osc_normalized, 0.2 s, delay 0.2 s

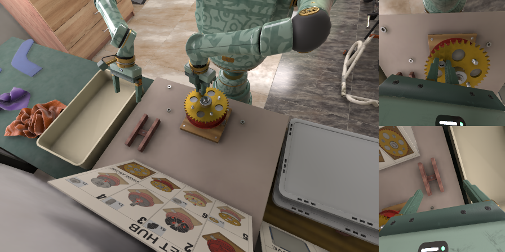R 539 -279 186, 44 -3 -90, -8 -100 0, 99. L 389 -32 149, 0 0 -100, 24 97 0, 16. Base. Camera 842 193 755, -41 -28 -87, -43 90 -9

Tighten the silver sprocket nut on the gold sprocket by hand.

[0.000, 0.000, 0.000, 0.000, 0.000, 0.000, -0.80, 0.002, 0.000, 0.002, 0.008, -0.009, 0.509, 0.43, 0.000, 0.000, 0.000]
